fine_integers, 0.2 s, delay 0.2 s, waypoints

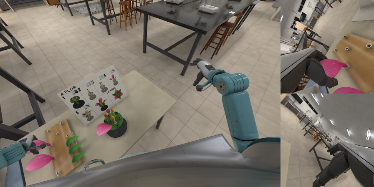R 442 -400 1146, 47 -9 -88, 87 -15 48, 96, tips 15 -12 123, 21 106 124, 4 106 125. L 341 558 864, -11 22 -97, -90 -44 0, 61, tips 15 -9 125, 21 -85 126, 4 -85 125. Base. Head -13 53. Camera 95 -17 1538, 58 -14 -80, -23 -97 0
44212,-39970,114590,20866,17517,4338,9600,1504,-1201,12308,2121,10566,12424,405,10635,12532,34098,55754,86389,-25433,15804,3150,6149,1507,-850,12484,2120,-8465,12569,402,-8534,12543,0,0,0,-2283,9318

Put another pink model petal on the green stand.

44213,-40042,114566,20867,17518,4339,9600,1500,-1198,12309,2123,10560,12426,403,10630,12534,35367,52379,93389,-23151,18649,2917,4383,1550,-1535,12431,2117,-7879,12572,403,-8216,12494,5,-20,-4,-2283,9318
